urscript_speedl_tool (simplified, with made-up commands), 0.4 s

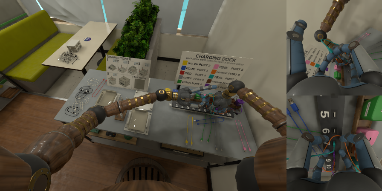R 573 827 474, -3 100 5, 83 0 56, 56, tips 0 -38 179, 38 0 179, 0 38 179, -38 0 179. L 396 604 409, 99 0 -10, -10 0 -99, 0, tips 0 9 162, 115 0 177, 0 -7 161, -116 0 177. Base. Head 0 54. Camera 885, 0 81 58, 100 0 0

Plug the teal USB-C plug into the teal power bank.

right: speedl(in_tool([0.001, -0.001, -0.029, 0.00, 0.00, 0.00]), a=5)
right: rq_move(181)
right: set_thumb([0.000, 0.000, 0.000])
right: set_index([0.000, 0.000, 0.000])
right: set_middle([0.000, 0.000, 0.000])
right: set_ring([0.004, 0.001, 0.001])
left: speedl(in_tool([0.000, 0.000, 0.000, 0.00, 0.00, 0.00]), a=5)
left: rq_move(255)
left: set_thumb([0.000, 0.000, 0.000])
left: set_index([0.000, 0.000, 0.000])
left: set_middle([0.000, 0.000, 0.000])
left: set_ring([0.000, 0.000, 0.000])
set_base([0.000, 0.000, 0.000])
set_head([0.00, 0.00])
